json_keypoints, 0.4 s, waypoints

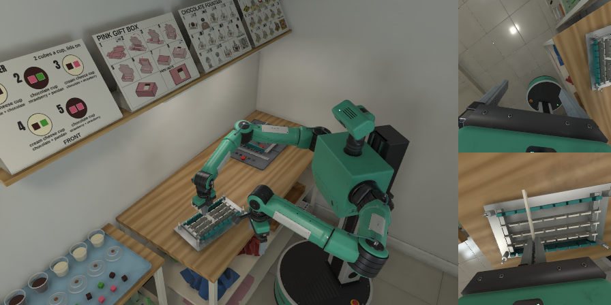R 714 -103 108, -1 -1 -100, -86 -52 1, 3. L 587 275 319, 0 0 -100, 0 -100 0, 110. Base. Camera 917 1061 1329, -21 -78 -59, -97 25 2
{"right": {"points": [714.9, -102.1, 227.6, 723.7, -97.0, 107.4, 703.9, -108.9, 107.7]}, "left": {"points": [587.7, 275.3, 439.3, 587.4, 210.2, 319.4, 587.4, 340.2, 319.3]}, "base": [0.0, 0.0, 0.000]}

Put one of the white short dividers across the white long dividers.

{"right": {"points": [736.6, -67.6, 206.8, 745.0, -62.9, 86.8, 727.5, -73.2, 86.9]}, "left": {"points": [587.7, 275.4, 439.2, 587.5, 210.3, 319.3, 587.4, 340.3, 319.2]}, "base": [0.0, -0.1, 0.000]}
